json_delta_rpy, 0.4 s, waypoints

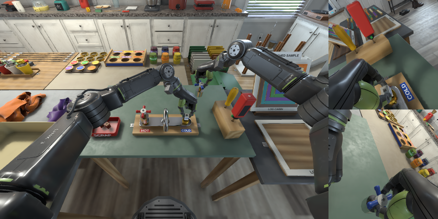R 630 -190 995, 0 0 -100, 70 72 -1, 10, tips 15 29 124, 15 64 125, 7 45 63, -10 43 56, -22 42 51. L 483 -108 927, -25 -1 -97, 2 100 -1, 4, tips 15 -34 124, 16 -61 125, 7 -45 63, -10 -43 56, -22 -42 51. Base. Head 0 48. Camera 104 -2 1391, 67 0 -75, 0 -100 0

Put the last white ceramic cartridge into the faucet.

{"right": {"position": {"x": 0.1, "y": 0.1, "z": -0.1}, "rotation": {"roll": 0.0, "pitch": 0.4, "yaw": 0.1}, "grip": 0.00, "thumb": {"thumb_x": 2.3, "thumb_y": 17.3, "thumb_z": -5.7}, "index": {"index_x": 3.6, "index_y": -17.8, "index_z": -5.9}, "middle": {"middle_x": 0.0, "middle_y": -0.2, "middle_z": 0.7}, "ring": {"ring_x": -0.1, "ring_y": 0.3, "ring_z": -0.2}, "little": {"little_x": 0.4, "little_y": 0.0, "little_z": 0.0}}, "left": {"position": {"x": 0.0, "y": 0.0, "z": -12.0}, "rotation": {"roll": 0.4, "pitch": -0.2, "yaw": 3.2}, "grip": 0.00, "thumb": {"thumb_x": 2.9, "thumb_y": -27.1, "thumb_z": -11.7}, "index": {"index_x": 4.2, "index_y": 27.2, "index_z": -12.1}, "middle": {"middle_x": 0.0, "middle_y": -0.1, "middle_z": 0.0}, "ring": {"ring_x": -0.1, "ring_y": -0.2, "ring_z": -0.2}, "little": {"little_x": 0.5, "little_y": 0.4, "little_z": 0.4}}, "base": {"forward": -0.2, "left": 0.1, "turn_left": 0.0}}
